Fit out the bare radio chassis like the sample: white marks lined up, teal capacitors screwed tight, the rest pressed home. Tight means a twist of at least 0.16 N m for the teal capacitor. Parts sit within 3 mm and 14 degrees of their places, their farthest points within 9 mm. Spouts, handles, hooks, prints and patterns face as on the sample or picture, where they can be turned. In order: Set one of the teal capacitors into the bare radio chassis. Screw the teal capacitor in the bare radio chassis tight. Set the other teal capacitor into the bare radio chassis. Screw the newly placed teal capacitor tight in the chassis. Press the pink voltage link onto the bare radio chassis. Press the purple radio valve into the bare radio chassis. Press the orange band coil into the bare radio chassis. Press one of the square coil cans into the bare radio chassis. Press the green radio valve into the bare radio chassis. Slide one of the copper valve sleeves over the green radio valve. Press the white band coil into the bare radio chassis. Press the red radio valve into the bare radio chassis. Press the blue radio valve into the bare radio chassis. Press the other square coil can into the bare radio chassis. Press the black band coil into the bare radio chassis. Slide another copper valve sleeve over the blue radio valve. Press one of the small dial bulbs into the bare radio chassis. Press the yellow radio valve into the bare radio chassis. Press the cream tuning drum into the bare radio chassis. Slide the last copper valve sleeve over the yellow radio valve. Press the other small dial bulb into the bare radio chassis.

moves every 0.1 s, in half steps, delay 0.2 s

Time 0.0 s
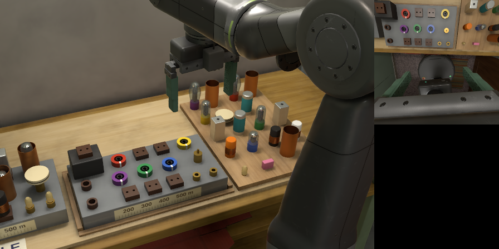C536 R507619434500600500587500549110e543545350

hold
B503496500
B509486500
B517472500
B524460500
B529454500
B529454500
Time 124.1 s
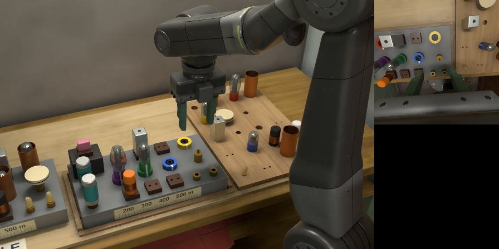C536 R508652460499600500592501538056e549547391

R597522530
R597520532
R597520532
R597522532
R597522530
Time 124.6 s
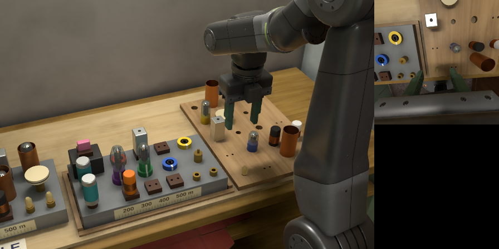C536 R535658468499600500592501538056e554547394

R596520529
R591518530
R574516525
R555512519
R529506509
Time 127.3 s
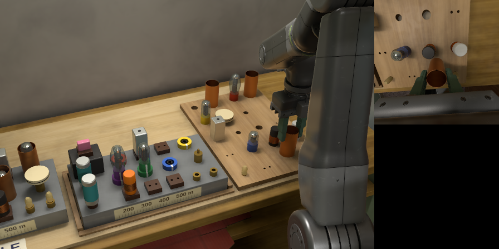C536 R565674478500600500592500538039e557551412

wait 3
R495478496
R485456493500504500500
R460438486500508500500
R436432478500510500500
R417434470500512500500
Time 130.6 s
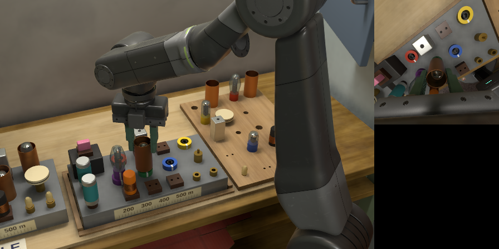C536 R476662449500600500599500487039e532551397

hold
hold
R504498499
hold
hold
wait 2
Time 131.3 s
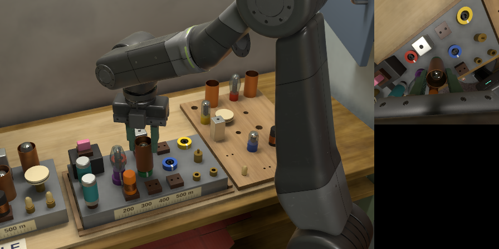C536 R477662450500600500599500487039e532551397

R501502498
R501506498501506503500
R502508501502516501500
R502508501500522500500
R503510499500526500500
R503512499500530500500
R503512499500528500500
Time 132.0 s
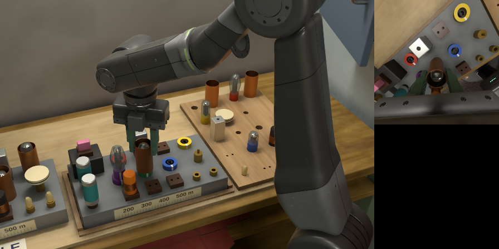C536 R476663450500600500598500479039e531551397

R502512501
R502512501
R503514499
R503514499500500500500
R501518498
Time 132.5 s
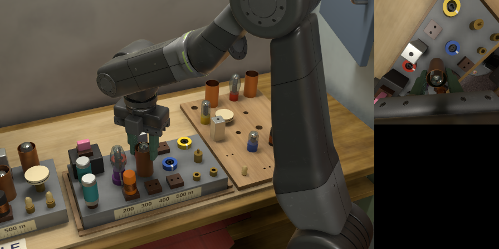C536 R477666450500600500592500460039e530552398

R501522498
R501528498
R500500500500500500500
hold
hold
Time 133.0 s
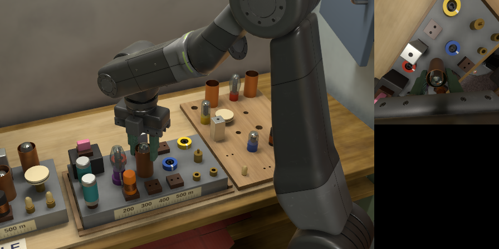C536 R477667450500600500592500460039e529552398

hold
hold
hold
R501500498500500500511
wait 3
R502496501
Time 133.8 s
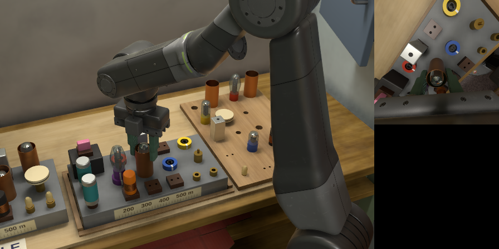C536 R477667450500600500592500460041e530552398

R502478501
R504454501
R519430506503500499500
R540418514504502499500
R565436526505504497500
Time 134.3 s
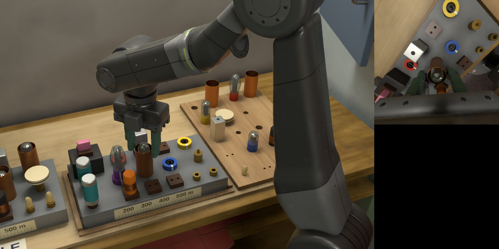C536 R477662450500600500592500460050e532551397

R588464540508506496493
R599494545508506496500
R601510546510506495500
R601522546511508493500
R599526545511508493500
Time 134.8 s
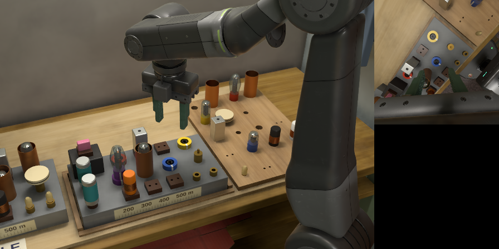C536 R495649458502600505590501457050e546547392

R601528546510508495500
R601528546513510493500
R601528546513510493500
R600528543511508493500
R602528544511508493500
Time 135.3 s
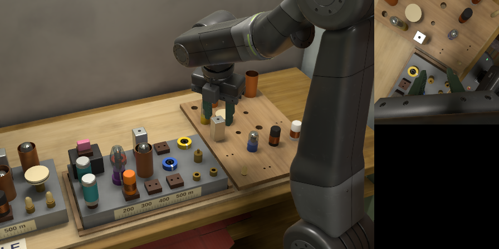C536 R522656470508599514586500450043e551547393

R599528545511508493500
R599528545511508493500
R601528546511508493500
R599528545509506492500
R593526543509506492500
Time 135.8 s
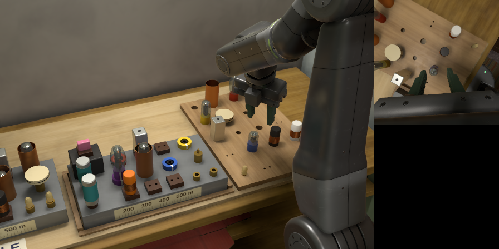C536 R548663482515596522582501443043e553548400

R577522536
R559516527503502497500
R533508514503502497500
R511504504
R501500498
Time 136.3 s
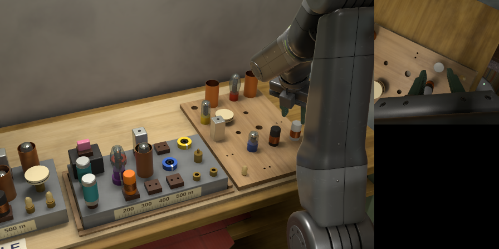C536 R571669493520594526580500440043e556550411

hold
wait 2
R498500499
R496500499
hold
hold
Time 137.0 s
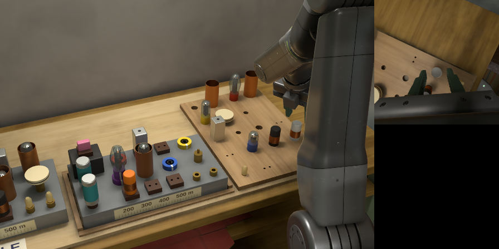C536 R572670493521594527579500439043e556551412

hold
R501518498
R501538498
R500544500
R498536499500500500460
R499522497500500500460
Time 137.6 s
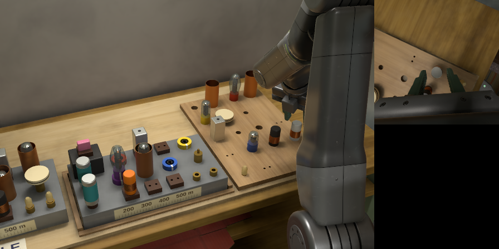C536 R572674493521594527579500439043e556552415

R501508498500500500460
R501500498502500501460
hold
hold
hold
